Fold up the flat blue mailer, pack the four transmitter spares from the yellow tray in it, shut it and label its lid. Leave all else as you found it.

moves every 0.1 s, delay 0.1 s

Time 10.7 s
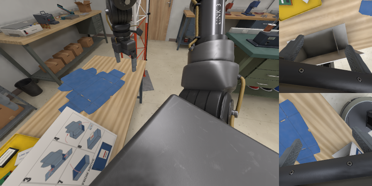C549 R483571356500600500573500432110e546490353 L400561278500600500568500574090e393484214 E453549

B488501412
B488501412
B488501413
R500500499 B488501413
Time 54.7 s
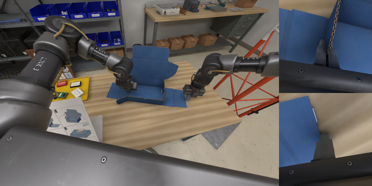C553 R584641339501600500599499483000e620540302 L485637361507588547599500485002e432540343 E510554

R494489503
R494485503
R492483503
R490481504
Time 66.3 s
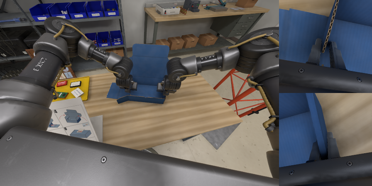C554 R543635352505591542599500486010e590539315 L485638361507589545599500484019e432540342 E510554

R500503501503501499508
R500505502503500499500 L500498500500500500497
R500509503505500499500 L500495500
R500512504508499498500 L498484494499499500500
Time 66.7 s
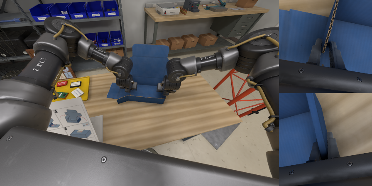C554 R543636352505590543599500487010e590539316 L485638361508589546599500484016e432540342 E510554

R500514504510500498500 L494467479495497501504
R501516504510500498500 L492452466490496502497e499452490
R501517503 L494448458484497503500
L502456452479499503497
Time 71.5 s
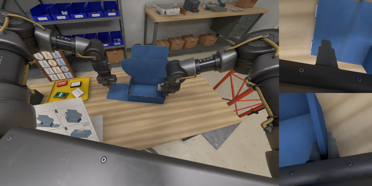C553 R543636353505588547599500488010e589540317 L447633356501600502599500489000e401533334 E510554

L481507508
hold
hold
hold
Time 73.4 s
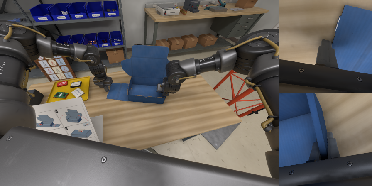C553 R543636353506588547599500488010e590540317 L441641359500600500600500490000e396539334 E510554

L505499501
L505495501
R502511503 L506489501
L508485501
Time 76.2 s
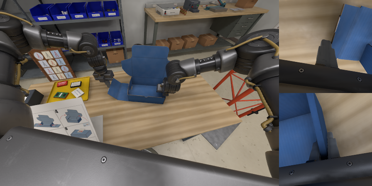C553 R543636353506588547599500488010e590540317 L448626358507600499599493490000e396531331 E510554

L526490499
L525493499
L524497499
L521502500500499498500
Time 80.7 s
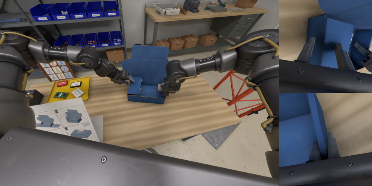C553 R543636353506588547599500488010e590540317 L487621361552580529585451482044e393543332 E510554

L502516500509494526495
L500516501509494523500
L499518501508495519494
L498520501507496516495
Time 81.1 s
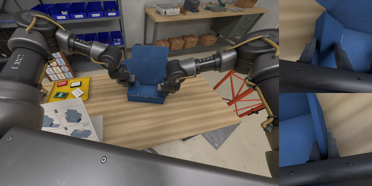C553 R543636353506588547599500488010e589540317 L488626361521588542598483486040e420535341 E510554

L498521501505497512466
L495517501503498508500
L492511502
L494507502
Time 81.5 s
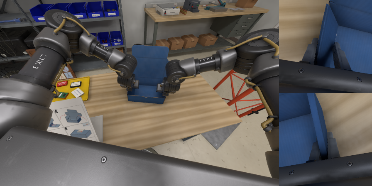C553 R543636353506588547599500488010e589540317 L487632361504587550599501490029e437536342 E510554

L499507501
L502506501499499499500
L503505501499500497500
L502505501499500495500
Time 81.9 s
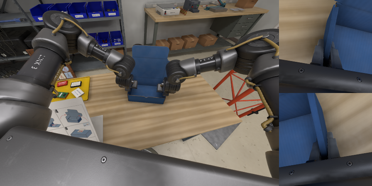C553 R543636353506588547599500488010e590540317 L485633361506587550599500489009e434537342 E510554

L502505501499501495500
hold
hold
hold
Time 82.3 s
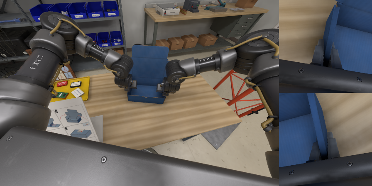C553 R543636353506588547599500488010e589540317 L485633361507587550599498489009e432537342 E510554

hold
L501506501500501499508
L501508502500500502500
L501512502
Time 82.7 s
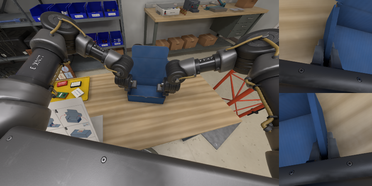C553 R543636353506588547599500488010e589540317 L485633361507587550599499489009e433537342 E510554

L500515502e505507501
L500517501e501508501
L500520502e503513502
L501521502e501516502
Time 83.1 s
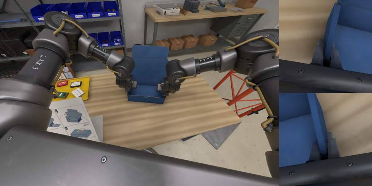C553 R543636353506588547599500488010e589540317 L485634362505587549599500489009e435537343 E510554

L501522502e502517502
L500519503e505515502
Le503515502
hold
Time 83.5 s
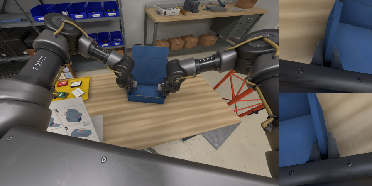C553 R543636354506588547599500488010e589540317 L485636361505589546599500490010e434538343 E510554

hold
hold
R501506503506500499510 L501508505506500500510
R501500503506500499530 L501498504506500500530
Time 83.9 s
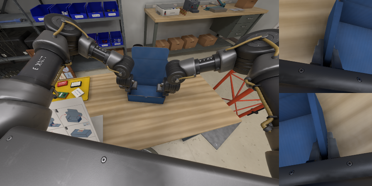C553 R543636354506588547599500488010e589540317 L485636361505589545599500490010e434538343 E510554

R501492500 L500489502
R501482495504501499500 L499479497504500499500
R501464483494500500500 L496462486494500500500
R503450473483499501500 L490448477483499501500
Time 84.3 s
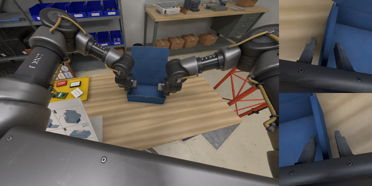C554 R543631351506587549599500487040e589537315 L484630359505588547599500489040e434535341 E510554

R516451473473499502500e526456481 L475450474475497502500
R532462479468500502500 L459463476471495502500
R550475492471500503500 L443478485474488500500e439486482
R562485503478500503504 L433488493481481499500e437497480
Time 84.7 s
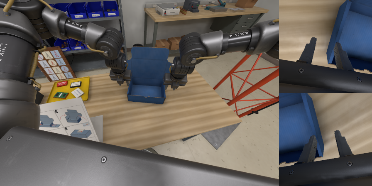C553 R550614343504598518599498489040e597523310 L474614351502598518600499494040e420521337 E510554

R572492507487500503500 L426494498487475499500e435501476
R569493506 L425496499491473500500
R546496502 L425498500494474500500
R520498501 L426499500497475500509
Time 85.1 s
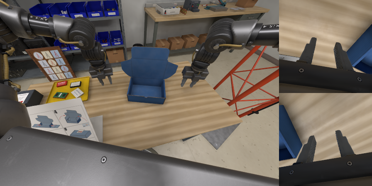C554 R576610344500600502599500489044e613521301 L446611349500600502597499526040e396521328 E510554

L424501501499476500500
R498500501 L424503502499476500523e451511463
L425503501500477501500
L427503501500478501521
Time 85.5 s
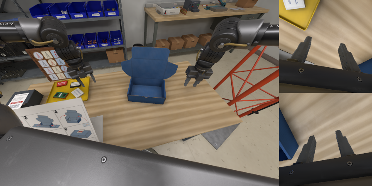C554 R578610344501600502599500489044e617521299 L418612350501600500584499555063e375526314 E510554

L428503502500479501500
L431505503500480501500
L453504502500486501500
L478503501
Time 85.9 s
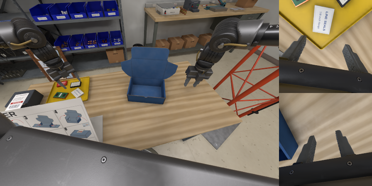C554 R578610344501600502599500489044e616521299 L391613351501600500565500576081e362532302 E510554

hold
hold
hold
hold
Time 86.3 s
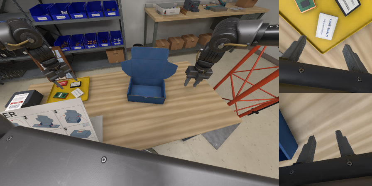C554 R578610344501600502599500489044e615521299 L388613351500600500563500577081e359533300 E510554

hold
R499499498 L499499499
hold
hold
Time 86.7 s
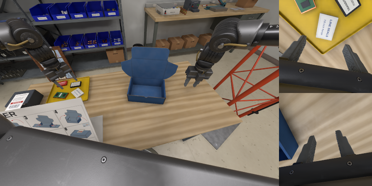C554 R578610344501600502599500489044e616521299 L388613351500600500563500577081e360533300 E510554

hold
hold
L501520500e500505502
L502539500e501510505
L501553500
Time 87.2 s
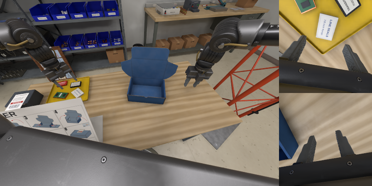C554 R578610344501600502599500489044e616521299 L388615351500600500563500577081e360533300 E510554

L501551501
L501542501501501500500
L501531500e500520504
L501520500e500514502
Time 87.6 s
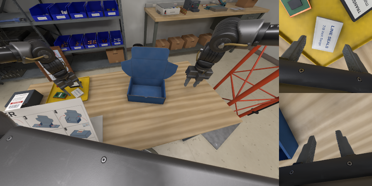C554 R578610344501600502599500489044e616521299 L389633351500600499564501577081e361540303 E510554

L499514499e500508501
L500507500e501502501
Le500501500
hold
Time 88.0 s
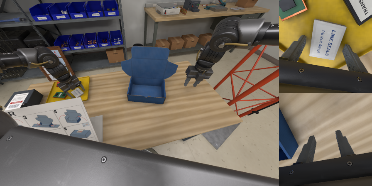C554 R578610344501600502599500489044e616521299 L389639351500600500564500577081e361543304 E510554

hold
hold
L500500500500500500470
hold
hold
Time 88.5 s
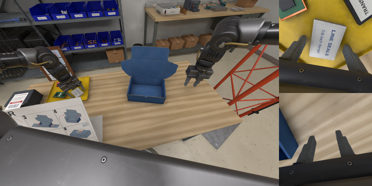C554 R578609344501600502599500489044e616520299 L389639351500600500564500577081e361543304 E510554

L500500499
hold
hold
L500497500
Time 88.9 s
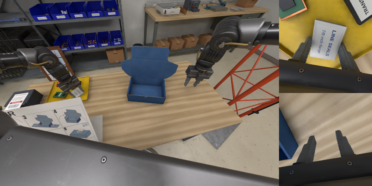C554 R578609344501600502599500489044e616521299 L389639351500600500564500577057e361543304 E510554

L500491500500500500491
L500481500
L500469500
L500469500
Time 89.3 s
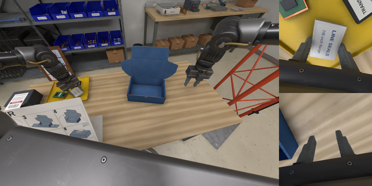C554 R578609344501600502599500489044e616521299 L389636351500600500564500577056e361542303 E510554

L500481500
hold
L500500500
hold
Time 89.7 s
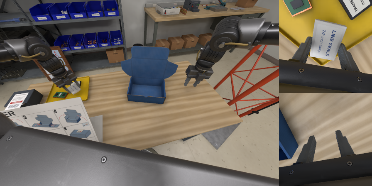C554 R578609344501600502599500489044e616521299 L389628351500600501564500577056e360539302 E510554

hold
hold
L501499500
L501499500
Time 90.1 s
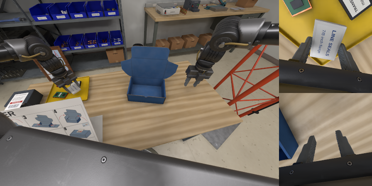C554 R578609344501600502599500489044e616521299 L389628351500600500564500577056e360539302 E510554

hold
hold
L521481498500512500500
L542463497500525500500
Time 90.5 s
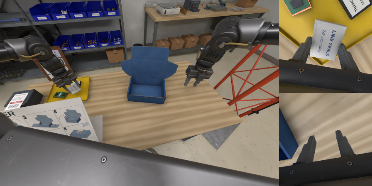C554 R578609344501600502599500489044e616520299 L389627351500600500564500576056e360539302 E510554

L560454497500534500500e523466521
L566461496499535500500e531461526
L570476496499535500500e538467531
L573489496500535500500e544477535
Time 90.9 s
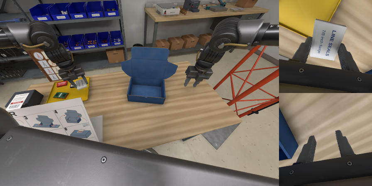C554 R578610344501600502599500489044e616521299 L411613350500600500590500543056e367529308 E510553

L575497496500534500500e549484537
L576499496500531499500e553486536
L577499495499525499500
L576499494500518499500
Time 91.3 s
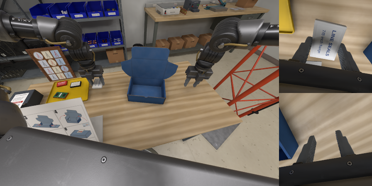C554 R578610344501600502599499489044e616521299 L439611348499600500600501501056e386522322 E510554

L576500494500510500500
L576500495
L576499495e569497520
L575499495500500499500e569496513
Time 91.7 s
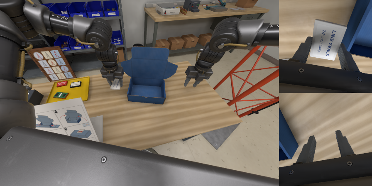C554 R578610344501600502599499489044e616521299 L468611346499600500599501489056e410519333 E510554

L576499494
L575499494
L575499495
L574502495
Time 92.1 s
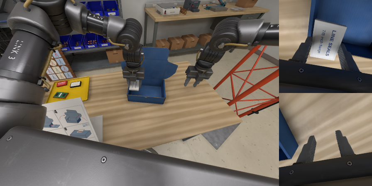C554 R578610344501600502599500489044e616521299 L497611344499600500599501489056e437519337 E510554

L570515496
L559531498e561524493
L538552499
L517563501
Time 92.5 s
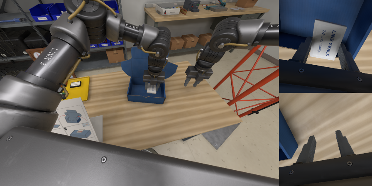C554 R578610344501600503599500489044e616521299 L522618342499600499599501489056e463524335 E510554

L502555501
L498539501
L498522501
L499513500501500500516
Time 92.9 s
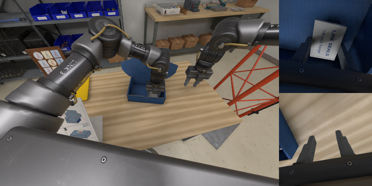C554 R578610344501600502599499489044e616521299 L525637342500600500599500489056e471539336 E510554

L499507500
hold
hold
hold
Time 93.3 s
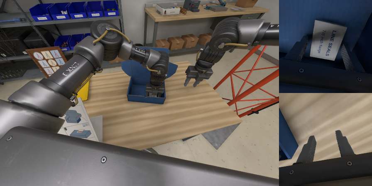C554 R578610344501600502599500489044e616521299 L524640342500600500599500489072e471541336 E510554

hold
L500471500
L497443500
L484428499
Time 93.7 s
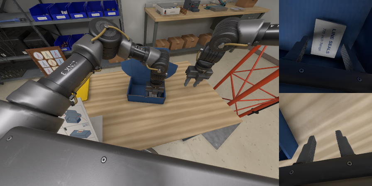C554 R578610344501600502599500489044e616521299 L524634342500600501599500489072e470540336 E510554

L466438496
L445457498499500500500
L431475501
L422490504
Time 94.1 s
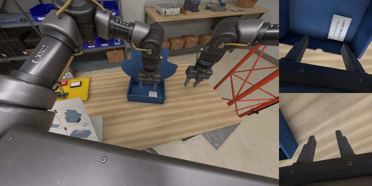C554 R578610344501600503599500489044e616521299 L510613342500600501599500489072e456523337 E510554

L420496505
L420500506
L421500507e426500490
L421501508e428499484
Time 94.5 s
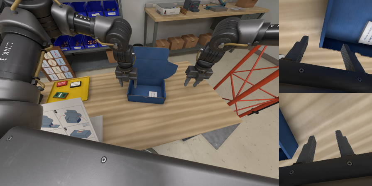C554 R578610344501600502599500489044e616521299 L480611344500600500599500489072e427521337 E510554

L422501508e430501479
L422501509500504501500e433504475
L423500511500509501500e436506471
L423500514500516501500e442507469
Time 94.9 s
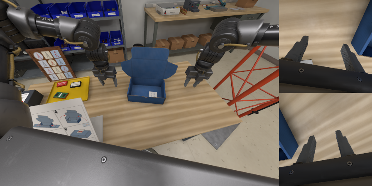C554 R578610344501600502599500489044e616521299 L450612348500600500599500486072e400522330 E510554

L424500517500523500500e451507469
L424500521500530500500
L425501523500534501500
L426503523500535501500
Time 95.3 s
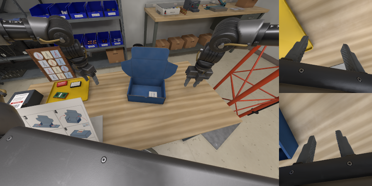C554 R578610344501600502599500489044e616521299 L422612355501600500590499456072e379524318 E510554

L426506525500536501500
L429514526500537501500e488508491
L432523527501538501500
L436532528501539501500e501518507
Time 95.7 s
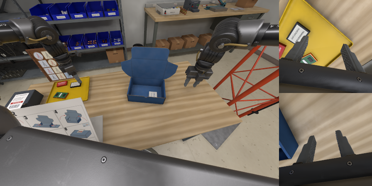C554 R578610344501600503599500489044e616521299 L394615364500600499560499420072e371528311 E510554

L443535527501537501500e504528512
L462525519501526501500e505522511
Le503512506
L499501503
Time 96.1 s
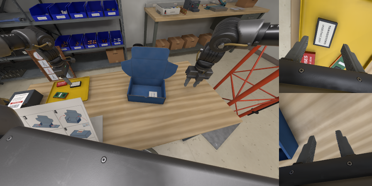C554 R578610344501600502599499489044e616521299 L375626372500600500523499403072e371536314 E510554

hold
hold
hold
hold
